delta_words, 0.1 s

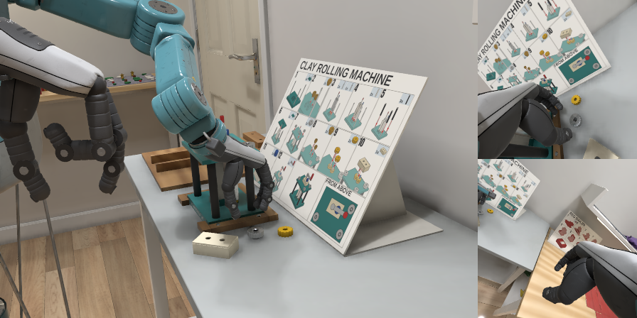R -147 130 397, 0 100 0, 100 0 7, 24, tips 15 19 125, 15 74 125, 6 43 74. L -9 337 818, 0 100 0, -78 0 -63, 40, tips 15 -20 124, 24 -74 126, 6 -75 125. Base. Camera 393, -2 29 96, 100 8 0

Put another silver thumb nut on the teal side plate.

R right 0 open 1t500500500m500501500 L right 1 down 3 near 1 close 1t500500500i500500500m500500500 B500500500
